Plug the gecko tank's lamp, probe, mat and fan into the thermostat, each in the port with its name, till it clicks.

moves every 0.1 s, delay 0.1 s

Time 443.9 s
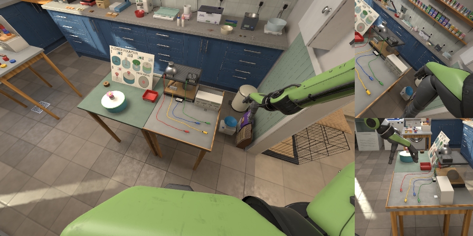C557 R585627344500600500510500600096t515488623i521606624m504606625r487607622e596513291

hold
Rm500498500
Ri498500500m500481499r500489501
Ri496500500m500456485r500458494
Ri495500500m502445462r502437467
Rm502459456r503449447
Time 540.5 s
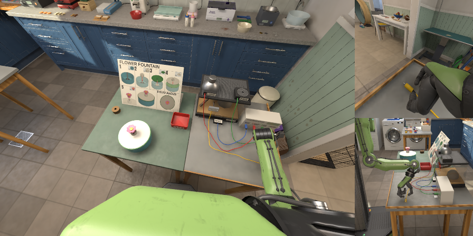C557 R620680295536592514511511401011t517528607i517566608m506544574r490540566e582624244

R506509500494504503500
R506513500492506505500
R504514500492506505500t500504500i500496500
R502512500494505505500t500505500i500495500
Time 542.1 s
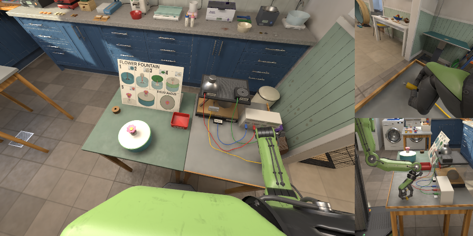C557 R623681295533594510513506401001t518535605i518558607m507544568r490541561e583623249

R509487513505475501500t501504498i501495498m500500497r500501497
R511490517502472503500t501503498i501496498m500500497r500501497
R512492520500471502500m500500497
R512493520500471501500t501503499m500501498r500501499
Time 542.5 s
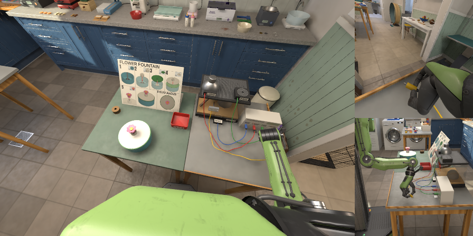C557 R627675302523594526548512413002t518534606i518558608m507544564r490542557e587622241

R511495520499470500500i500496498
R511496520498470500500m500501500
R511498521497470499500
R512500522497470498500t500505498i501495498
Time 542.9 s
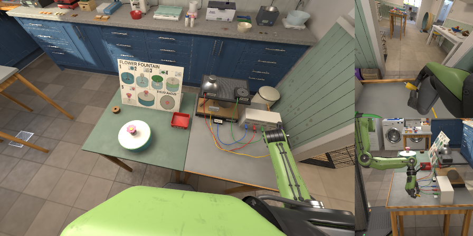C557 R631674311510594531581511442003t518534606i518558608m507545563r490542556e591619238

R512501522497472497500t500506497i501494497r500501500
R511502520497475497500
R508502515497480497500t501507496i501493496
R506501511498486497500t501508496r500500499
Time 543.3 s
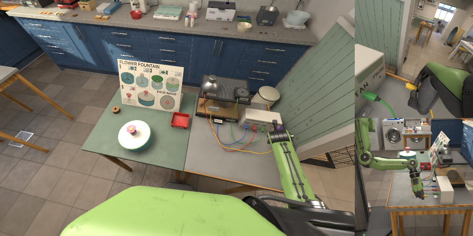C557 R636674320502596529597505478002t518534606i518558608m507545563r490543556e593617239

R503500506499492498500t501507497i501494497m500500499
R501500502t501504498i501496498
Rt501503499i501497499
Rm500500501r500500501
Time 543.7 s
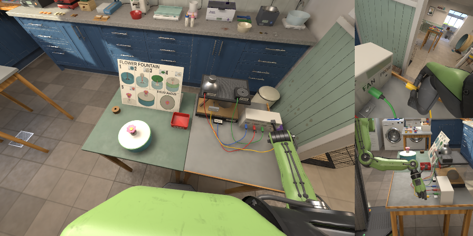C557 R637675322501596527599502488002t518534606i518558608m507545562r490543556e594617240

hold
Ri500496498
hold
hold
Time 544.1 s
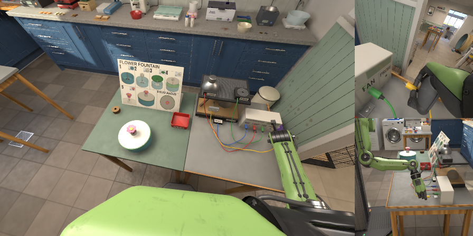C557 R637675322501596527599502488003t519534606i518558608m507545563r490543556e594617240

R502503507500499501500
R505506515500498501500
R506506521500498502500
R505505523500499502500
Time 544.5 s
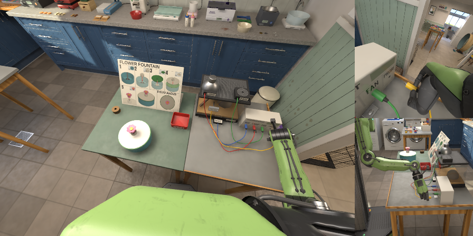C557 R638676326499596527599504490003t519534606i518558608m507545563r490543556e593617244

R505503521500499502500
R504500517501499502500
R502499513
R501499509500500501500t500504498m500499501r500499501
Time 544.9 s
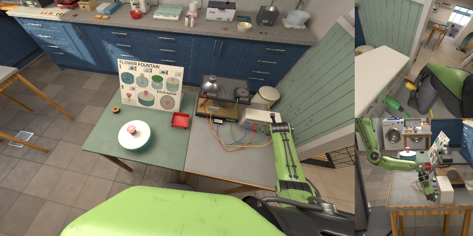C557 R640677335496596528599507491003t519534606i518558608m507545563r490543556e591617254

R501499507500500501500t501508496i502492496
R500499506t501511494i502489494
R499498507501500501500t501512494i502488493m500501499r500501499
R499497508t502514493i503487492
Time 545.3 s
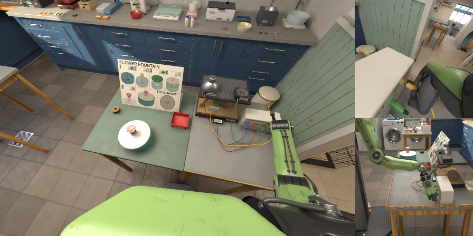C557 R640677338495596528599508491001t518534605i518558608m507544564r490542557e590616258

R499498509t503516491i504485490
R499498511501500501500t504518490i504483489
R499497511t504520488i505481487
R499496512t504522487i505479485
